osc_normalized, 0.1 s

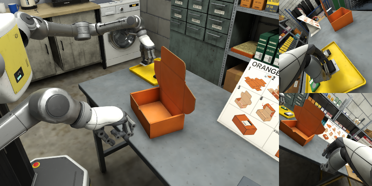R 505 -394 203, 19 6 -98, 93 31 20, 26, tips 15 30 134, 25 71 136, 7 72 135, -11 44 72. L 701 381 77, 0 0 -100, -53 85 0, 38, tips 14 -22 134, 25 -76 136, 7 -76 135, -11 -46 60. Base. Camera 522 -872 667, 8 83 -55, 99 -12 -3

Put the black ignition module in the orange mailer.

[0.000, 0.000, 0.000, 0.000, 0.000, 0.000, 0.50, 0.000, 0.000, 0.000, 0.000, 0.000, 0.000, 0.000, 0.000, 0.000, 0.000, 0.000, 0.000, -0.030, -0.085, 0.097, 0.001, 0.000, 0.063, 0.56, 0.000, 0.000, 0.000, 0.000, 0.000, 0.000, 0.000, 0.000, 0.000, 0.000, 0.000, 0.000, 0.000, 0.000, 0.000]
